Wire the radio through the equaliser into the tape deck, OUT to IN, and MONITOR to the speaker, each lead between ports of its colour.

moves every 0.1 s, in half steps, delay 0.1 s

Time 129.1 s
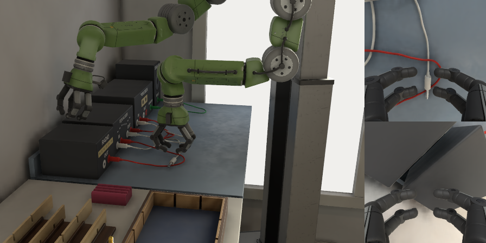C518 R415599563473594479562500422025t519479630i518521631m482521630r482479630e494530622 L492625565501600500596499471026t518521630i518479631m482479631r482521631e569555559

L504528501
L502514501
L501504502
Lt500500501
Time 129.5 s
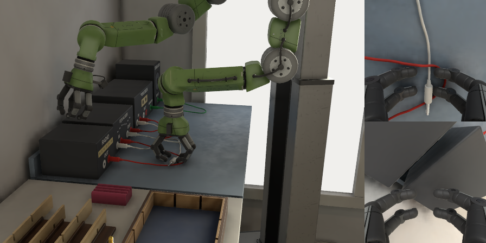C518 R415599563473594479562500422025t519479630i518521631m482521630r482479630e494530622 L493633565500600500596500472026t518521630i518479631m482479631r482521631e568555559

Lt500499501i500503500m500503500r500497500
Lt500496501i500505500m500505500r500495500
Li500505500m500505500
Lt500501501i500505500m500505500r500495500
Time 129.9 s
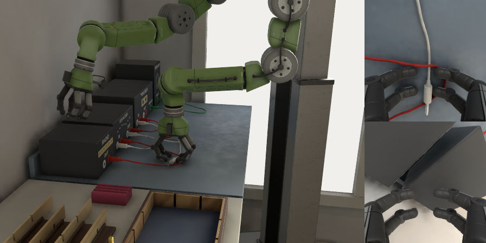C518 R415599563473594479562500422025t519479630i518521631m482521630r482479630e494530622 L493633566500600500596500472023t518520630i518481631m482481631r482519631e568555559

Li500505500m500505500r500495500
Li500505500m500505500r500495500
Li500505500m500505500r500495500
Li500505500m500500499r500501500
